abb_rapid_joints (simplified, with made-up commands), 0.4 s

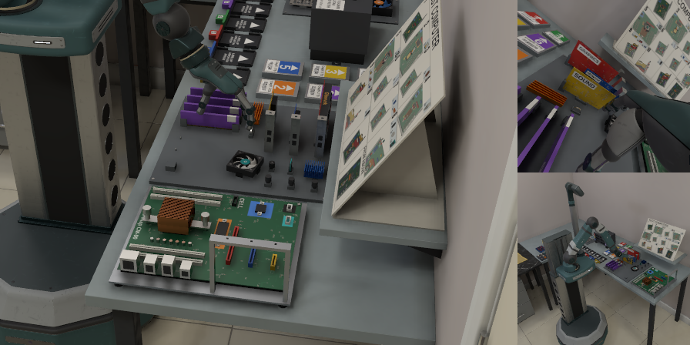R joints -75 37 120 -14 0, 176 510 70, 0 0 -100, 25 97 0, 96, tips 15 -12 123, 23 102 125, 7 106 125. Torso joints 624. Base. Camera 1635 798 1040, -79 -11 -60, -16 99 2
MoveAbsJ [-75.4,36.9,119.8,-13.9,0.0], v10, fine, tool0;
g_MoveTo 96.0;
Set_thumb [15.1,-12.3,122.9];
Set_index [23.3,102.5,125.4];
Set_middle [6.5,106.0,125.1];
Set_torso [624.1];
Set_base [0.0,0.0,0.0];

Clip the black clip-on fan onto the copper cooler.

Set_thumb [15.0,-12.7,123.2];
Set_index [23.7,105.0,124.6];
Set_middle [6.6,106.3,125.0];
Set_base [64.6,0.0,0.0];
